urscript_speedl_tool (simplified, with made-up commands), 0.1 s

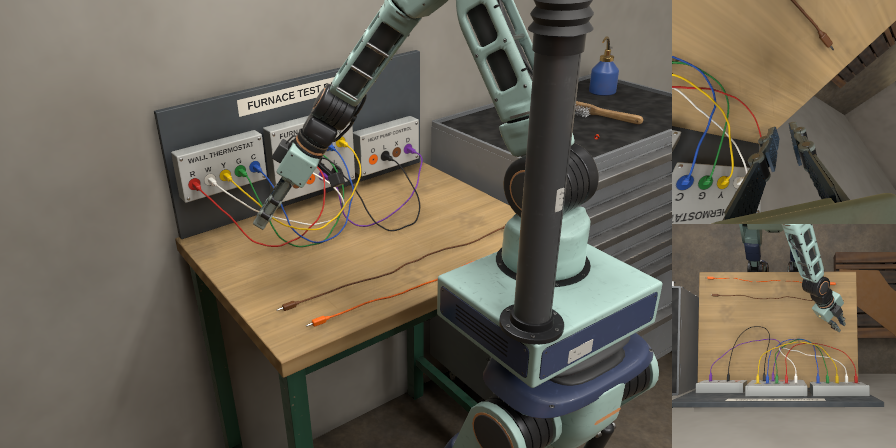R -186 638 1215, -56 82 9, -14 1 -99, 21. Base. Camera 785, -3 48 88, 100 6 0

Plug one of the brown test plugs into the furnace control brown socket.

speedl(in_tool([0.090, 0.117, 0.013, -0.37, 0.01, -0.59]), a=5)
rq_move(216)
set_base([0.000, 0.000, 0.00])
